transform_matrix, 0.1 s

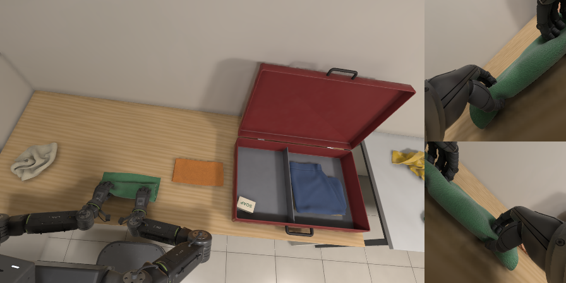R 426 -92 805, 40 3 -92, 91 8 40, 25, tips 13 20 105, 18 58 105, 4 58 105, -10 58 102, -23 59 92. L 433 67 804, 40 -4 -92, -91 9 -40, 27, tips 13 -21 104, 17 -60 105, 3 -60 105, -10 -59 102, -23 -59 92. Base. Camera 180 -328 1965, 45 -7 -89, 7 -99 12
right matrix: -0.091 0.913 0.399 0.426 0.996 0.084 0.034 -0.092 -0.002 0.400 -0.916 0.805; gripper: 0.025; thumb: 0.013 0.020 0.105; index: 0.018 0.058 0.105; middle: 0.004 0.058 0.105; ring: -0.010 0.058 0.102; little: -0.023 0.059 0.092
left matrix: -0.100 -0.913 0.396 0.433 -0.995 0.091 -0.042 0.067 0.002 -0.398 -0.917 0.804; gripper: 0.027; thumb: 0.013 -0.021 0.104; index: 0.017 -0.060 0.105; middle: 0.003 -0.060 0.105; ring: -0.010 -0.059 0.102; little: -0.023 -0.059 0.092
base: 0.000 0.000 0.000

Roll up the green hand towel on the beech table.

right matrix: -0.090 0.914 0.395 0.428 0.996 0.084 0.033 -0.093 -0.003 0.397 -0.918 0.803; gripper: 0.007; thumb: 0.014 0.038 0.100; index: 0.017 0.048 0.103; middle: 0.004 0.051 0.104; ring: -0.010 0.051 0.102; little: -0.023 0.053 0.092
left matrix: -0.099 -0.914 0.395 0.435 -0.995 0.090 -0.041 0.067 0.002 -0.397 -0.918 0.801; gripper: 0.000; thumb: 0.016 -0.051 0.092; index: 0.017 -0.042 0.100; middle: 0.004 -0.050 0.102; ring: -0.010 -0.055 0.102; little: -0.023 -0.056 0.092
